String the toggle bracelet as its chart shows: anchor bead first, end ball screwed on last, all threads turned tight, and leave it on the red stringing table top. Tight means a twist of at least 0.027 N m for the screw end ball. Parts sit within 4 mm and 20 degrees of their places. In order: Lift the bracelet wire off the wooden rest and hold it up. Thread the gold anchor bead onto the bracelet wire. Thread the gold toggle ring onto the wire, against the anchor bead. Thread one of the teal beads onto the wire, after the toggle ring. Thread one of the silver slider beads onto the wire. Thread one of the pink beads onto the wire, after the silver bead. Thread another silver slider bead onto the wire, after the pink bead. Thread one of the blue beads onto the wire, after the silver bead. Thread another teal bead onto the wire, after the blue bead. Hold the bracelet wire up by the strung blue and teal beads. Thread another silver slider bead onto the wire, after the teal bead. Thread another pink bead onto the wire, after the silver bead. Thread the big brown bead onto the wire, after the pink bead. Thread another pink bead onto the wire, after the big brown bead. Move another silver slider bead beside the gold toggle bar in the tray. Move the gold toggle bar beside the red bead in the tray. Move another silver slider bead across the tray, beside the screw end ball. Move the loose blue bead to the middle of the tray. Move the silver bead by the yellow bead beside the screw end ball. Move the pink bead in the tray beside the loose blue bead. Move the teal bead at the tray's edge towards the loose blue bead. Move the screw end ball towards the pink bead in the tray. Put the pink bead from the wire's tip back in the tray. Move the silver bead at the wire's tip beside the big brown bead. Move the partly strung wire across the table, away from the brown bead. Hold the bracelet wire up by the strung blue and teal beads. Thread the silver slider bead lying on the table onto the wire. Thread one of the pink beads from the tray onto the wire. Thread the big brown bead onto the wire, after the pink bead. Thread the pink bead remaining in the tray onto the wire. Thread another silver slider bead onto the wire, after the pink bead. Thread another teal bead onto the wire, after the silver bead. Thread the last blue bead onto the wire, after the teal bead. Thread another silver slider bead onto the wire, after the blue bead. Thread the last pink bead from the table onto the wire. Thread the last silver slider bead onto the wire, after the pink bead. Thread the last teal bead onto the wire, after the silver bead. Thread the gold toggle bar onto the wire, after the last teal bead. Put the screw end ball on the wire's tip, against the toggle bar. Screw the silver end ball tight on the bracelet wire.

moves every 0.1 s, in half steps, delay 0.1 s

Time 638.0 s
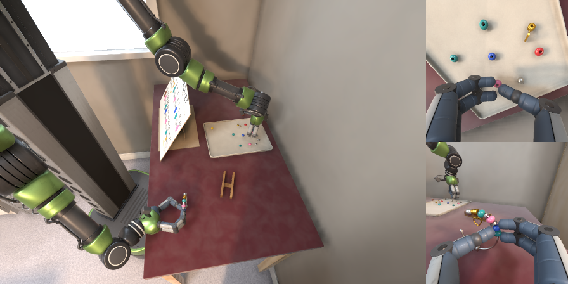C550 R479667313596500529529483406005t500488629i512511630m488511630e386597311 L551675410499600497543503590002t500511630i512489632m488493629e467582411

hold
hold
hold
hold
L493490495497508500500
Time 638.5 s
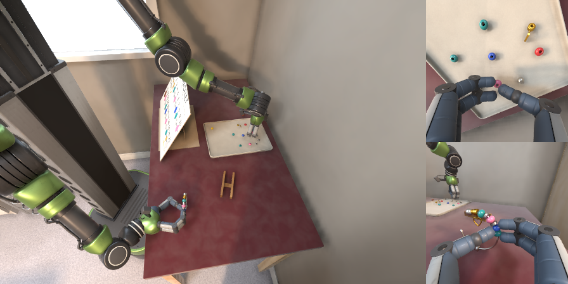C550 R479667313596500529529483406005t500488629i512511630m488511630e386597311 L551675410499600497543503590002t500511630i512489632m488493629e467582411

L487482484496518501500
L472468458493530501500
L455452431492538499500
L439444408492542499500
L431438394492544499500
